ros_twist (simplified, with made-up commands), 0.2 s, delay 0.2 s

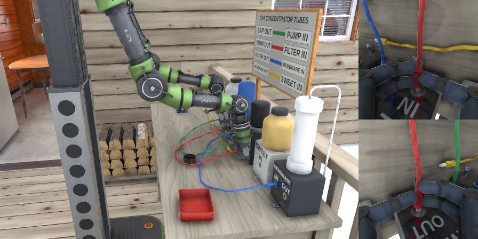R 572 -143 55, 14 47 -87, -14 88 45, 3, tips 0 -10 126, 12 10 130, -12 11 132. L 573 89 55, 16 -47 -87, 11 88 -45, 4, tips 0 10 126, 12 -11 131, -12 -11 131. Base. Camera 186 -1171 621, 11 93 -36, 99 -13 -2

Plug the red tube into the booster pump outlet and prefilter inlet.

right_twist: {linear: {x: 0.002, y: 0.000, z: -0.001}, angular: {x: 0.00, y: 0.00, z: 0.00}}
right_gripper: {position: 0.000}
right_thumb: {thumb_x: 0.000, thumb_y: 0.000, thumb_z: 0.000}
right_index: {index_x: 0.000, index_y: 0.000, index_z: 0.000}
right_middle: {middle_x: 0.000, middle_y: 0.000, middle_z: 0.000}
left_twist: {linear: {x: 0.002, y: 0.000, z: -0.001}, angular: {x: 0.00, y: 0.00, z: 0.00}}
left_gripper: {position: 0.000}
left_thumb: {thumb_x: 0.000, thumb_y: 0.000, thumb_z: 0.000}
left_index: {index_x: 0.000, index_y: 0.000, index_z: 0.000}
left_middle: {middle_x: 0.000, middle_y: 0.000, middle_z: 0.000}
cmd_vel: {linear: {x: 0.000, y: 0.000}, angular: {z: 0.00}}
